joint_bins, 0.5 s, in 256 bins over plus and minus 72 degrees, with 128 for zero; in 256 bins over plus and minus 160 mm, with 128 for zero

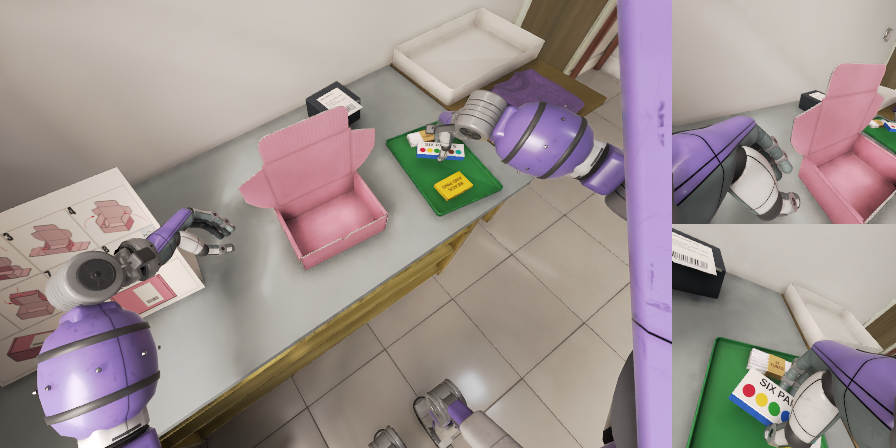R joints 65 56 -39 94 31 -78 65, 566 -400 862, 0 0 -100, 78 -63 0, 37, tips 16 19 124, 21 71 125, 4 71 125, -13 70 122. L joints 72 36 -26 79 84 -72 8, 591 151 951, -23 -60 -77, -93 36 0, 24, tips 15 -27 124, 21 -66 126, 4 -66 126, -13 -66 122. Torso joints 418. Base. Camera 243 101 1453, 44 -24 -87, -56 -83 -6

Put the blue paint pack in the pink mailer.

131 123 126 153 130 116 121 58 128 128 128 128 128 128 128 128 128 128 128 128 128 128 128 128 128 128 128 62 128 128 128 128 128 128 128 128 128 128 128 128 128 128 128 128
